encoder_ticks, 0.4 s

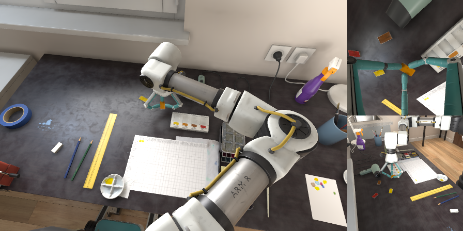R joints 96 48 -92 115 84 -81 -125, 607 -153 19, 7 9 -99, -97 -21 -9, 21, tips 0 -16 166, 16 7 167, -16 7 167. Torso joints 213. Base. Camera 172 -259 675, 52 7 -85, 13 -99 1
3145,2594,1007,3357,3001,1131,624,21,0,-16,166,16,7,167,-16,7,167,213,0,0,2048

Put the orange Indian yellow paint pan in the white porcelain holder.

3118,2756,1019,3433,2978,1155,665,6,0,-16,166,10,6,164,-10,6,164,213,0,0,2048
